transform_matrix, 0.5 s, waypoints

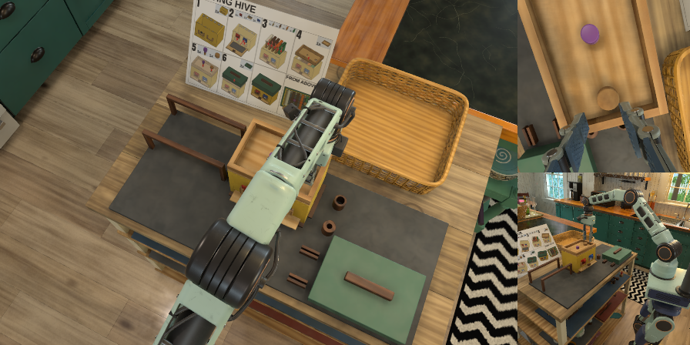R 612 -224 215, 1 0 -100, 97 -26 1, 44. Base. Camera 160 -181 1131, 41 8 -91, 18 -98 0
matrix: 0.257 0.966 0.008 0.612 0.966 -0.257 0.003 -0.224 0.005 0.007 -1.000 0.215; gripper: 0.044
base: 0.000 0.000 0.000

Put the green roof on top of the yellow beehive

matrix: 0.258 0.966 0.000 0.522 0.966 -0.258 0.000 -0.298 -0.001 0.000 -1.000 0.222; gripper: 0.049
